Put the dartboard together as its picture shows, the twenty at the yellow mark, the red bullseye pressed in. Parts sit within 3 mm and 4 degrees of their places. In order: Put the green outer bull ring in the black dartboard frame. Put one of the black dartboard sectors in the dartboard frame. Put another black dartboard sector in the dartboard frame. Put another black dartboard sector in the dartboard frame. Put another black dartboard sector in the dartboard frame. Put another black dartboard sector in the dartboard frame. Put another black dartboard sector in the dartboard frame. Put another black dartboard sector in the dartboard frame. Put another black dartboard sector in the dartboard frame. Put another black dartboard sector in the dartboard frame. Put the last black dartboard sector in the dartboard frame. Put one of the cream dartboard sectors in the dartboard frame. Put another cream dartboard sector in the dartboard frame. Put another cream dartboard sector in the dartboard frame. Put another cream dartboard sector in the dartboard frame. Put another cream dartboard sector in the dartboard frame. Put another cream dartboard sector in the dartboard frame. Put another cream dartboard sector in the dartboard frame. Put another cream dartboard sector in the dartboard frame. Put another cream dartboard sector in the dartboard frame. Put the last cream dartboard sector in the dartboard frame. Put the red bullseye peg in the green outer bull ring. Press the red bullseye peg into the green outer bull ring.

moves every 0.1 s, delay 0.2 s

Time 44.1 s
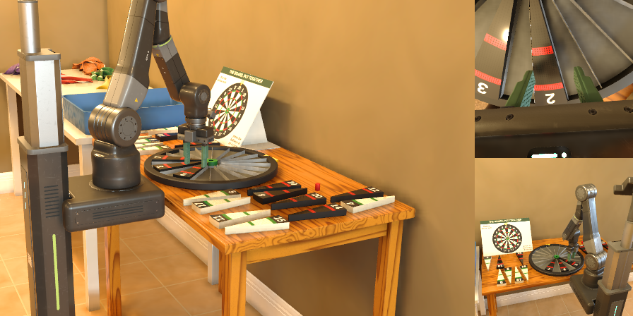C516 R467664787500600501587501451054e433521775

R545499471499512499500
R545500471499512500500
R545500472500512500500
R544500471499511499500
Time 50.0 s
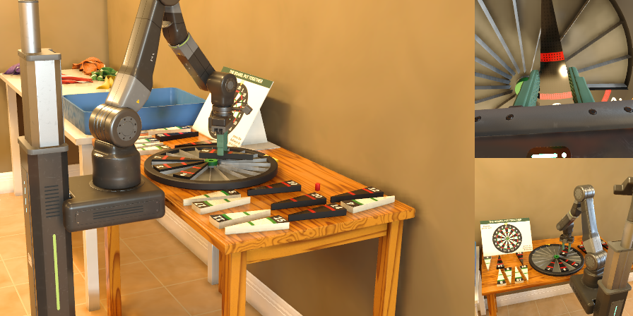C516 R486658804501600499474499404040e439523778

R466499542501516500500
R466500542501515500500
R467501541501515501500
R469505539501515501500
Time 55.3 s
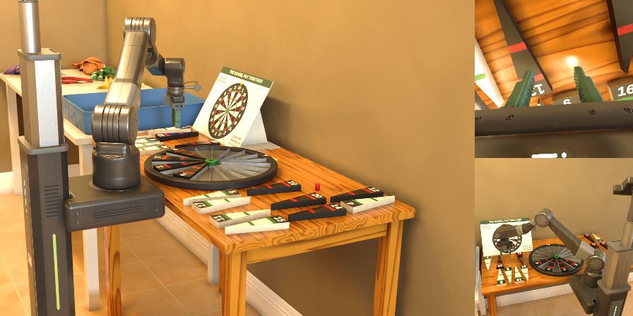C516 R439663917500600500531500405055e416562835

R497514514500493500500
R499509505
hold
hold
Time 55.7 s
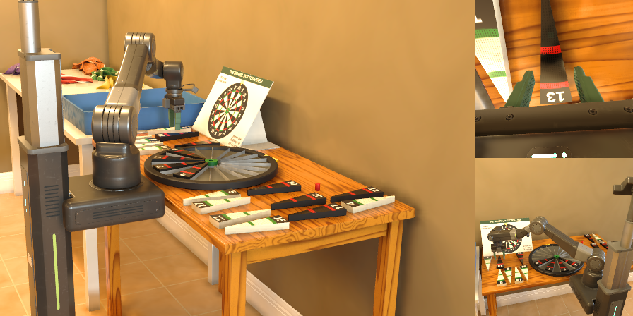C516 R437668927500600499545499411055e415576843

hold
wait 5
R499503499
R499509499
R500511499
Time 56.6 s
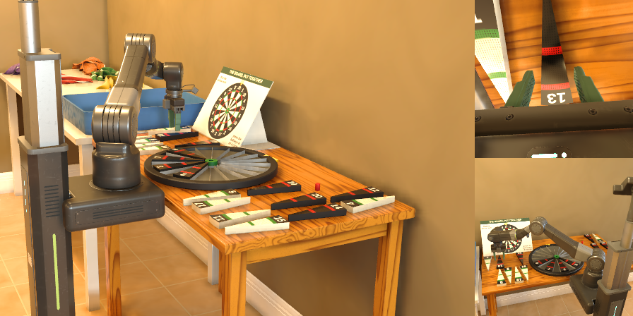C516 R437668927500600500544500410055e415576843

R500510499
R500508498
R500505498
R500501499
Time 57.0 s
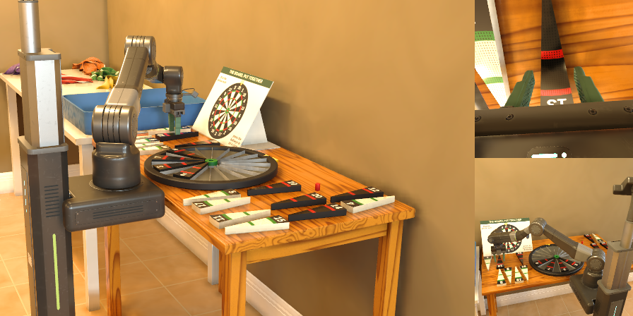C516 R437673927500600500544500410055e415579844

hold
R499499499
R499499499501500500477
hold
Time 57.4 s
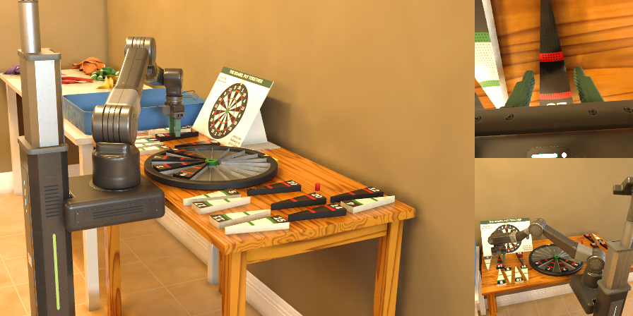C516 R437674927500600500544499410055e415579844

hold
hold
hold
hold
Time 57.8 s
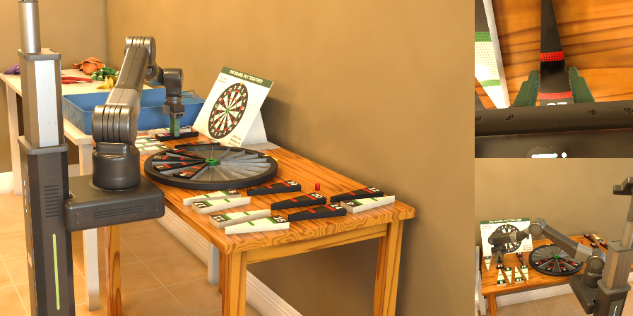C516 R437674927500600500544500410040e415579844

R500497499500500500490
R500490498
R500480498
R502471493500497500500
R506467486500494500500
R512472473500490500500
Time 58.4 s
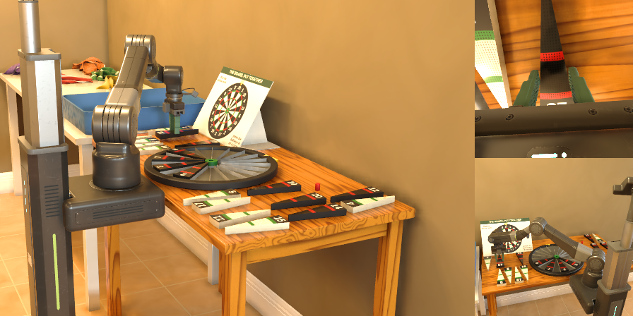C516 R437670927500600500545500410040e415577843

R517480462500485500500
R520489456499482500500
R521495455499482500500
R521498455500482500500
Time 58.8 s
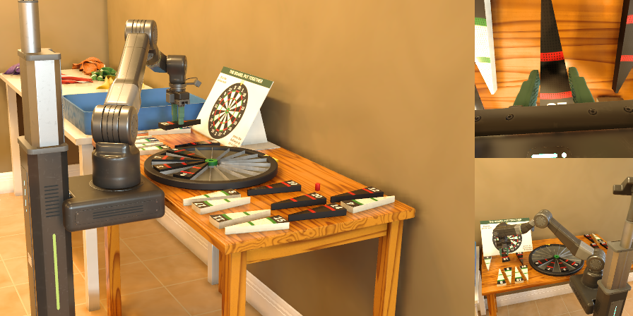C516 R442659916500600501558501419040e417562835

R521498455500482500500
R520498455499482500500
R521499455499482500500
R521499455500482500500
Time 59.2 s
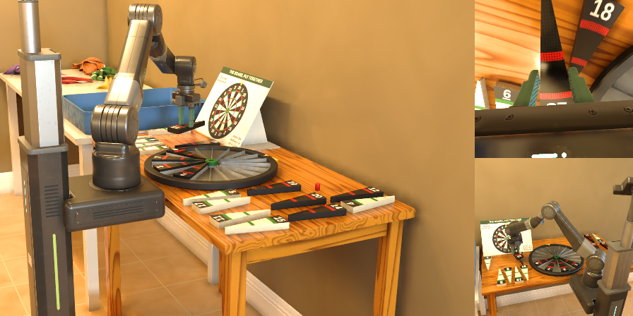C516 R452658896500600501579501438040e422549824

R521499455500482500500
R521498455500482499500
R521498455499481499500
R520499455499481500500
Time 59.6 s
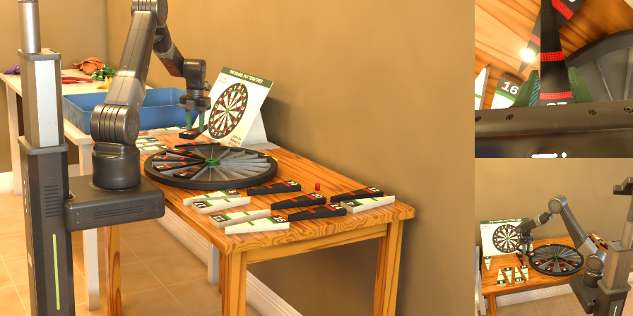C516 R462658877500600501593501463040e427540814

R520499455500482500500
R521499454500482500500
R521499455500482500500
R521499455500482499500
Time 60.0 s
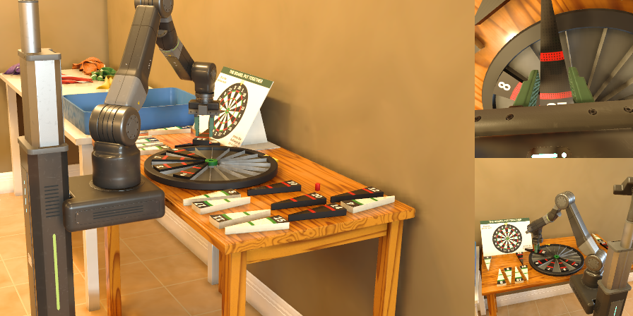C516 R471658857500600500600500491040e432534804

R521499455499482499500
R521498455499482500500
R521499455500481500500
R521499455500481500500
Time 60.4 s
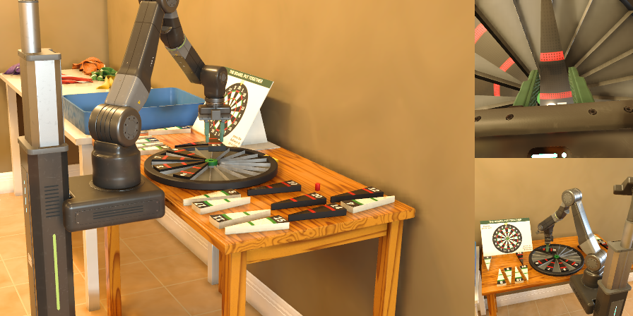C516 R481658837500600500598500519040e437530794

R520499455499482499500
R520500455499482499500
R520501456500482500500
R520504458500483500500
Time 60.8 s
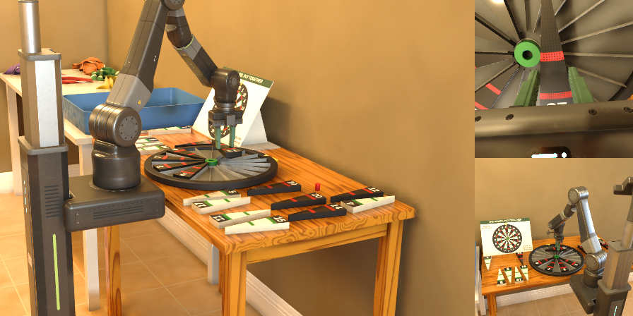C516 R489658820499600500590500543040e442527785

R518509463500485499500
R511515475499489499500
R505518487499494500500
R501511496
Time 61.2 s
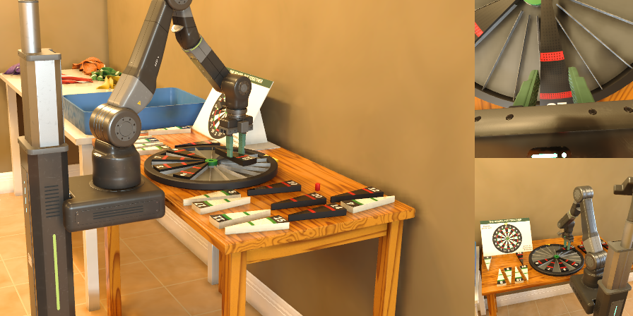C516 R499660799500600501574500567040e449527778

R500503499
hold
hold
hold
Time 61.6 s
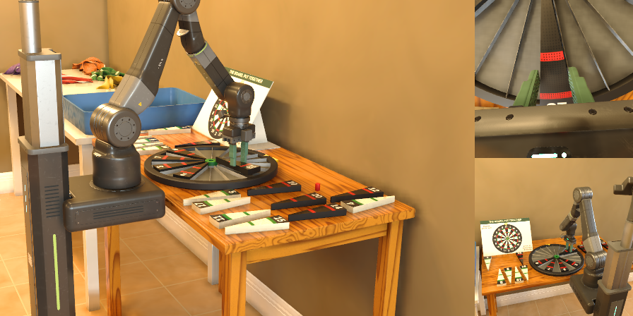C516 R501666796500600500570500571040e453529780

R499499500
R498500501
hold
hold
hold
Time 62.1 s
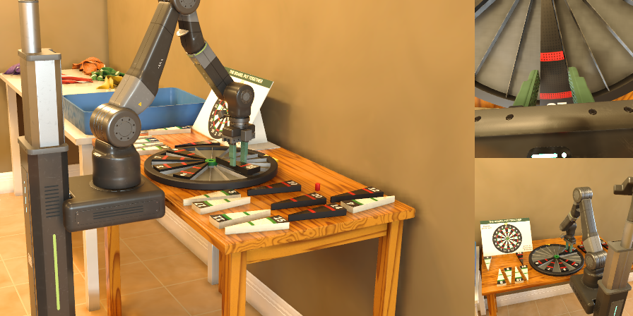C516 R501666796500600500570500571040e453530780

R500502499
R500506499
R499507499
R499507500
R500505500
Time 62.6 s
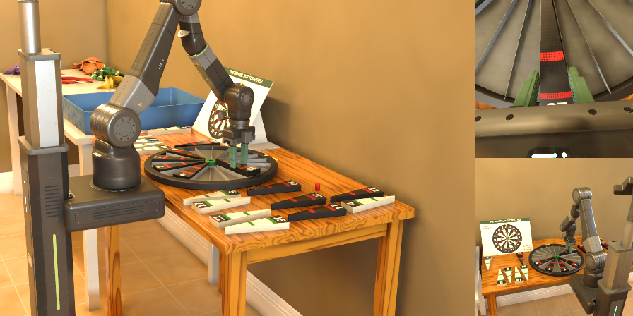C516 R501668796500600500570500571040e454530781

R500503499
R499502499
R499501499500500500514
R499500500
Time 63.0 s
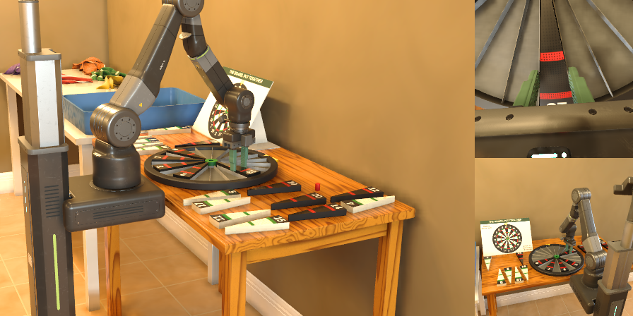C516 R501670796500600500570500571040e456532782

hold
hold
hold
R499499499
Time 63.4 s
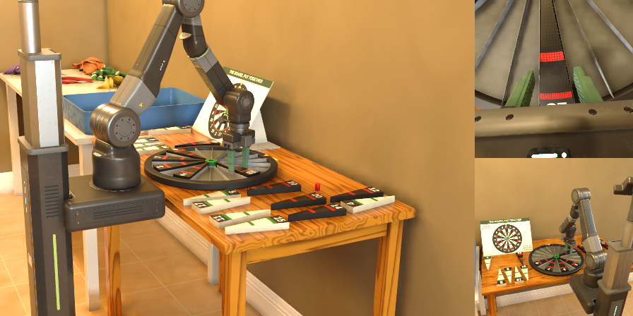C516 R501671796500600500570500571054e456532782

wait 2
R500491499500501499500
R503482498500502499500
R512481493500507500500
R523486488500513500500
R528491485500517500500
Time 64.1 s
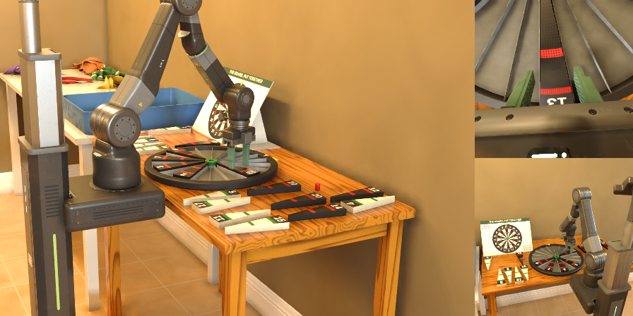C516 R501667796500600500571500570054e454530780

R530495484500518500500
R531498484500518500500
R531499484500518500500
R530499485500518500500
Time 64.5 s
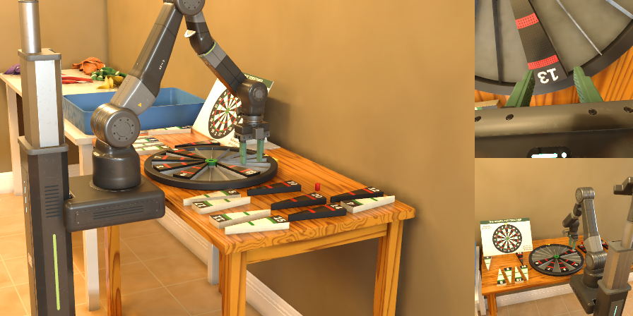C516 R513662790500600500586500551054e458531776

R530499485500519500500
R530499484500518499500
R531499484500518499500
R531500484500518500500
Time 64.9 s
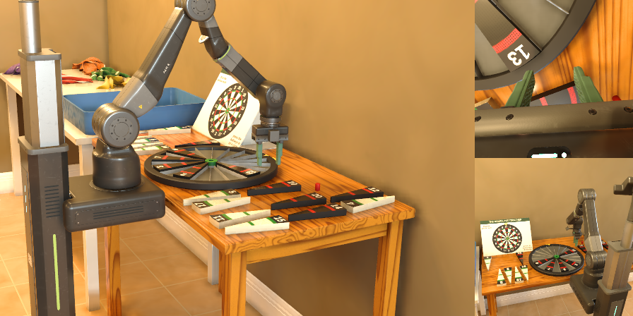C516 R527662784499600500597501525054e466535772

R531500484500518500500
R530499485499518499500
R530499485499518499500
R530499484500518500500
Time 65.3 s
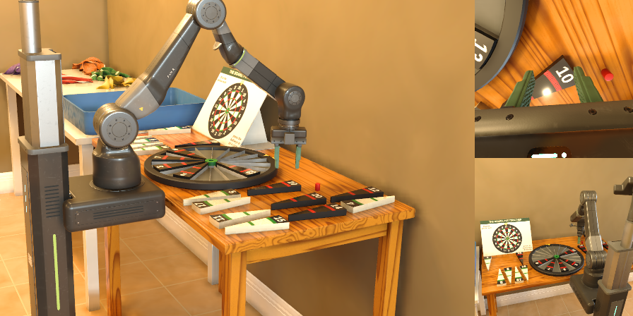C516 R542662776499600501600501497054e475540769

R530500484500518500500
R530499485500518499500
R530499485500518499500
R530499485500518500500
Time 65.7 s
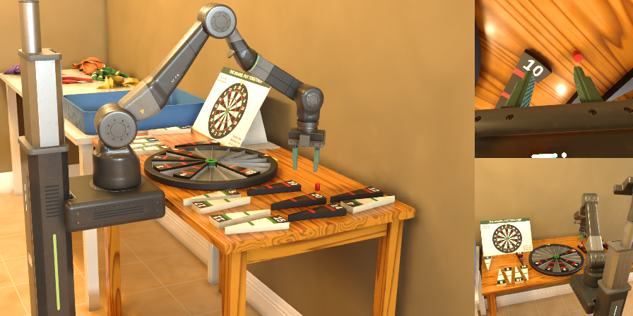C516 R556662769500600500595500469054e483546766

R531500485500518500500
R531499485500518499500
R530499484500518499500
R530500485500518500500
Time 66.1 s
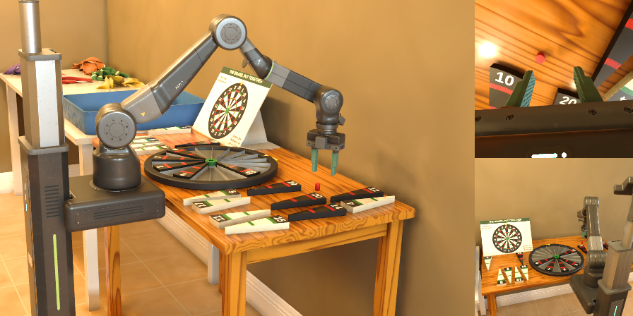C516 R570662763499600500583501444054e491555763

R530501485500518500500
R530503485500518499500
R528506486500517499500
R521511489500513500500
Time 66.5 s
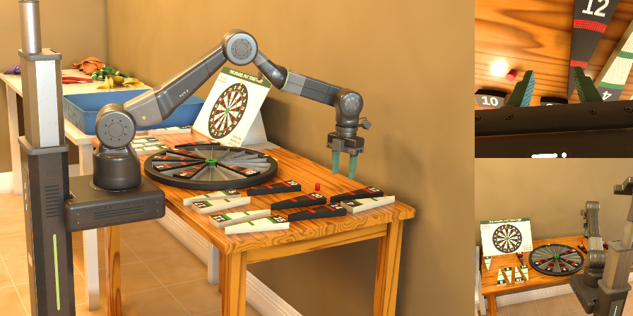C516 R584663756499600500564501423054e499565759

R513514494500508500500
R505509498500504499500
R500502499
hold
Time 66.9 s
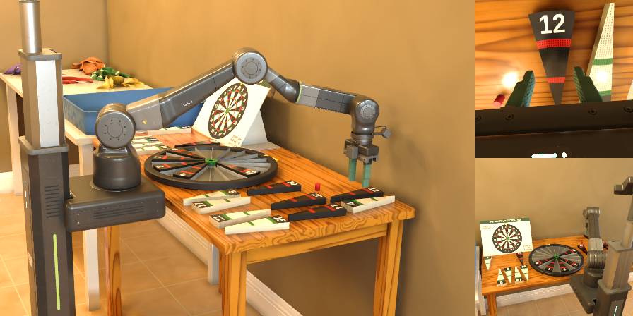C516 R594667751499600500547501412054e506578757

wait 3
R499499501
hold
R498499501
hold
R499498501
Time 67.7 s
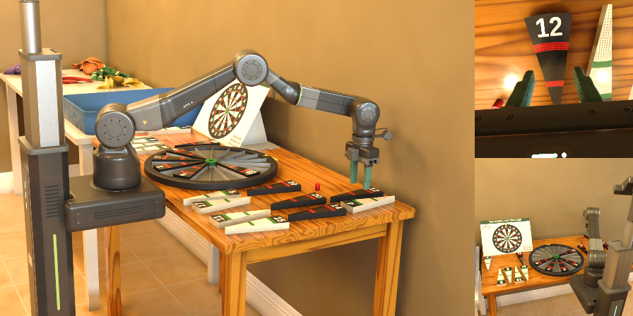C516 R594668751500600500546500411054e507579757

hold
R499502501
R499507501
R499510500
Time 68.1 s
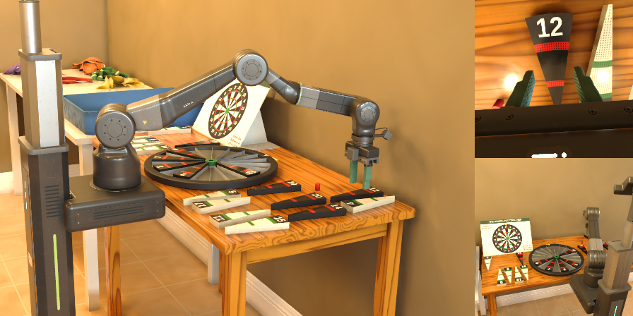C516 R594668751500600500546500411054e506578757

R499510500
R499508500
R498506501
R498504501
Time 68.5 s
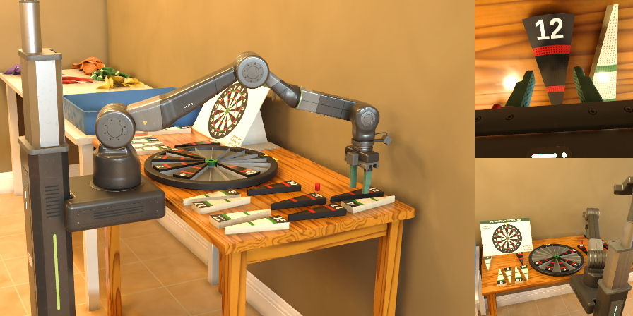C516 R594672751500600500546500411054e507581757

R499501500
hold
hold
R499499501500500500477
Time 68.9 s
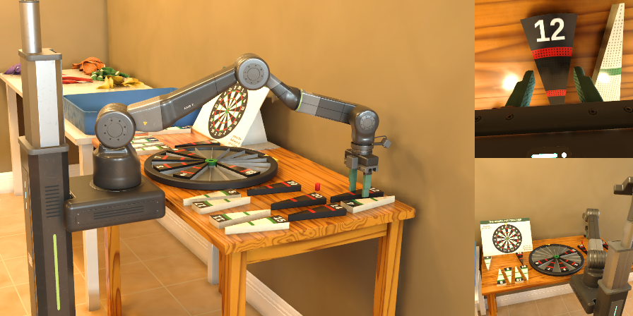C516 R594675751500600500546500411054e508582757

hold
hold
hold
hold
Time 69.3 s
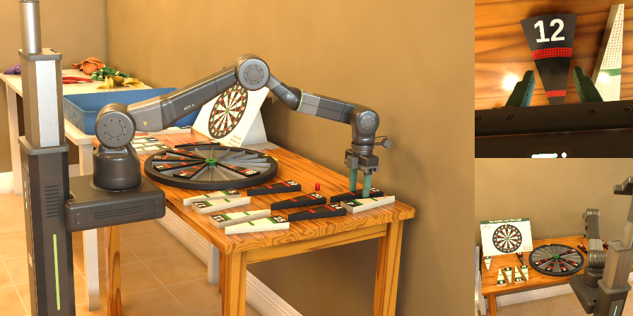C516 R594675751500600500546500411054e508582757

hold
R498494500500500500490
R498485500500500500490
R497475502
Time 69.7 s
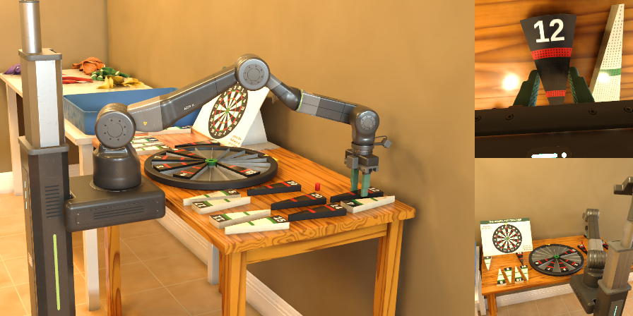C516 R594675751500600501546501411040e508582757

R493468506499499500500
R484469515499497500500
R473476525500495500500
R466484532500494500500
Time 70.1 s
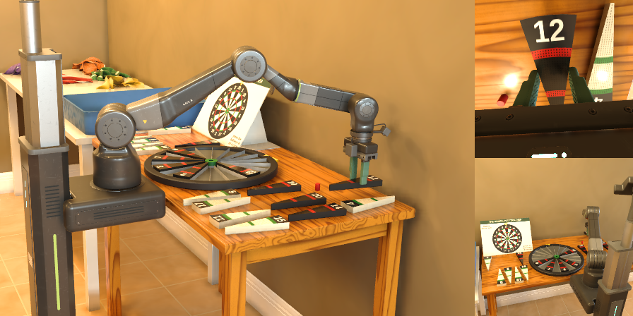C516 R592664753500600500547500412040e505576757

R462491535500494500500
R461497536500494500500
R462498536500493500500
R462499536500493500500
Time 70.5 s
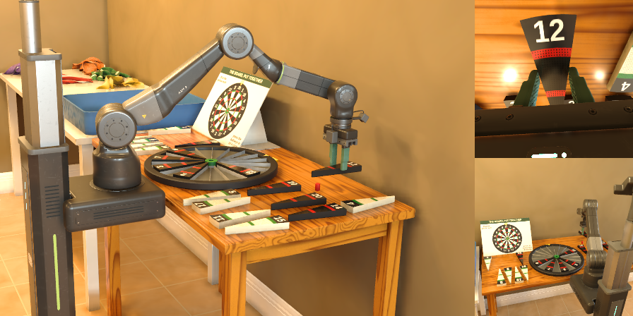C516 R579658765500600500554500416040e495560764

R461499536500493501500
R461499536501493501500
R462498536501494500500
R462498536500494500500
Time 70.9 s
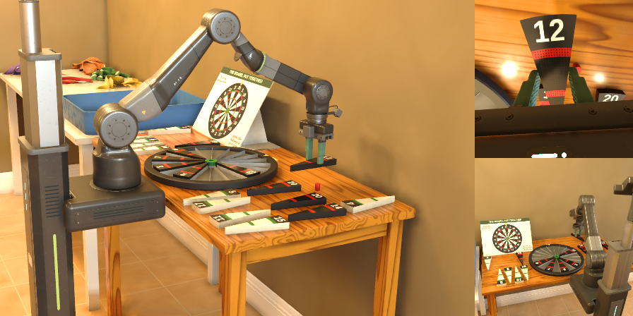C516 R560658783500600500564500423040e484550772

R462499536500493500500
R462499536500493500500
R462499535500494500500
R462499535500494501500
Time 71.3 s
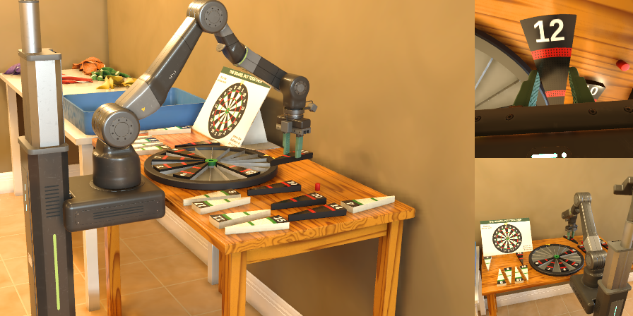C516 R544658799501600500571500430040e474543779

R462499535501493501500
R462499535501493500500
R462499536500493500500
R462499536500493500500
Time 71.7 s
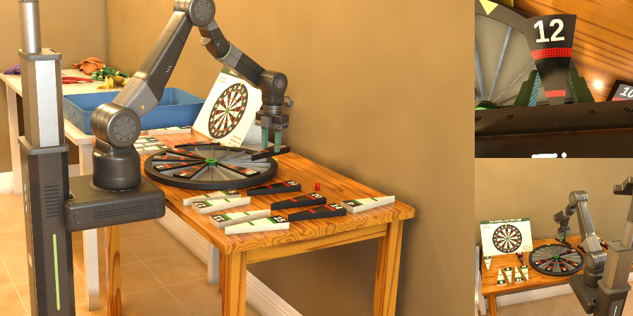C516 R527658815500600500578500437040e464539786

R463499535500494500500
R463499535501494500500
R462500535501493501500
R463502533500493501500
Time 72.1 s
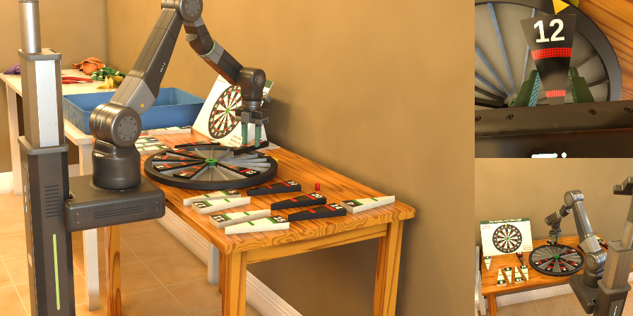C516 R510658832501600499584499445040e454537793

R466507531500494500500
R474512524501496500500
R485517513501498500500
R494515504
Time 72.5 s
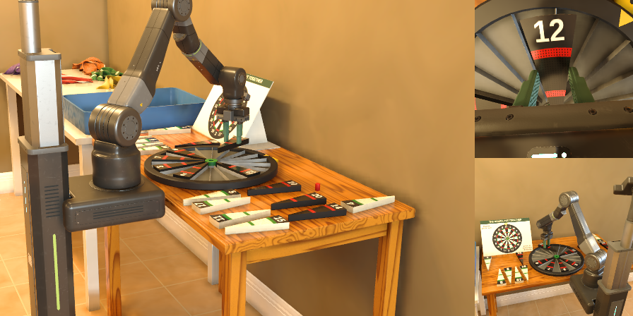C516 R494661846500600499589499454040e446537801

R498506501500499500500
hold
hold
R500499498
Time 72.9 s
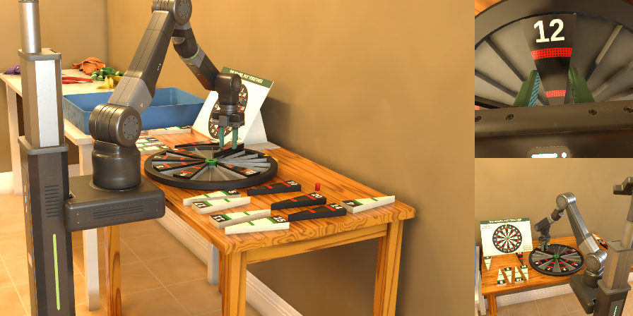C516 R492666849500600500589500455040e445540805

hold
hold
R500499497
R501499497
hold
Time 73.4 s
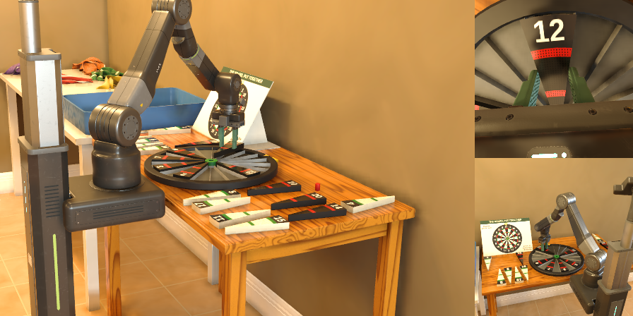C516 R492666849500600500590500455040e445540805

hold
R499500499
R499503499
R500506499
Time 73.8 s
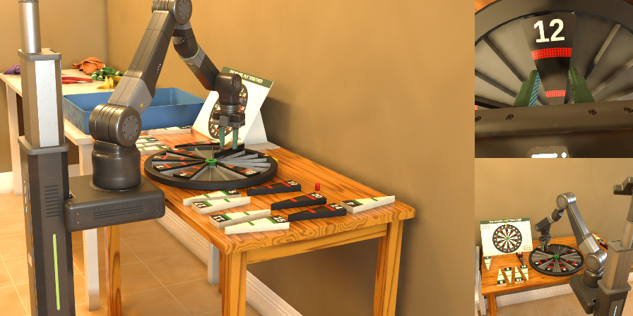C516 R492666848500600500589500455040e446540805

R500507500
R500506500
R500505499
R500503499
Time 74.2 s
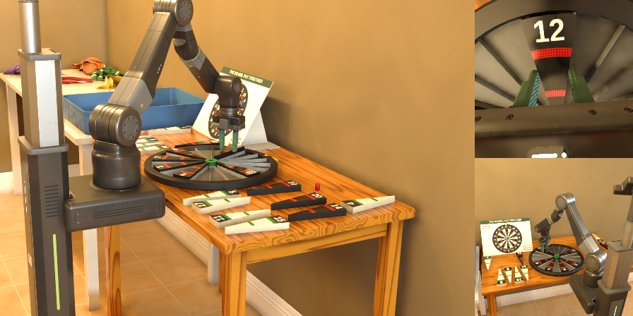C516 R492669848500600500589500455040e446541806

R500502498
R500501498500500500514
hold
hold
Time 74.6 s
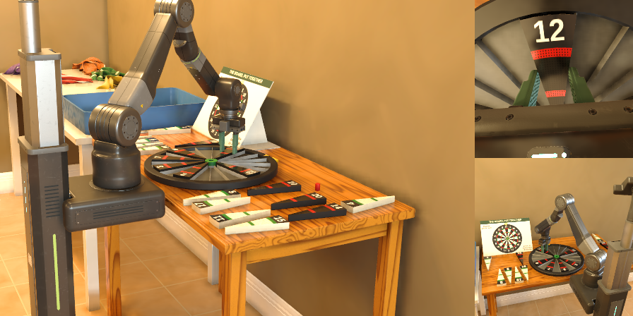C516 R492671848500600500589500455040e447542807

hold
hold
R499499499
hold
hold
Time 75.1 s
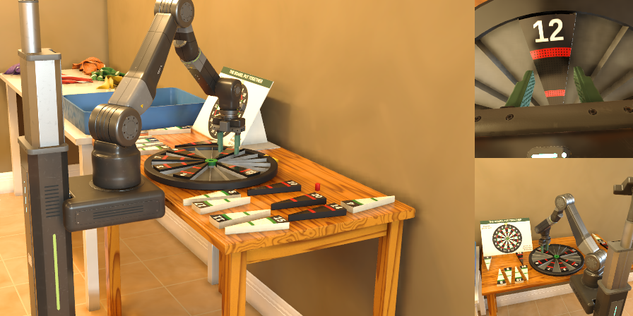C516 R493671848500600500589500455054e447542807

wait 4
R499499500
hold
hold
hold
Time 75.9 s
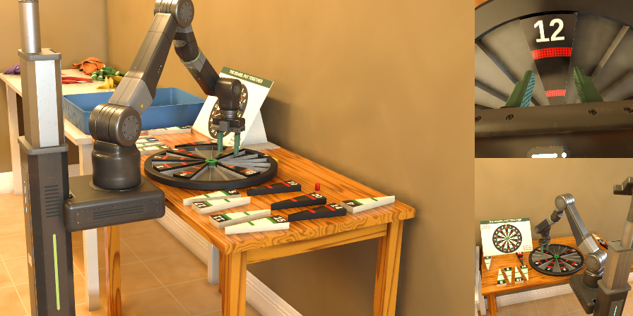C516 R492670848500600500589500455054e447542807

R500491499
R498483502501501500500
R492481511501505500500
R485484522500509500500
R480490532500513500500
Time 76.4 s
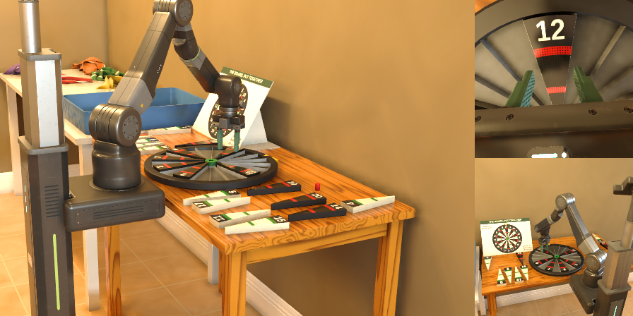C516 R492667849500600500589500455054e446540806

R476495538500516500500
R474498540500517500500
R473498541500517500500
R473499541500517500500
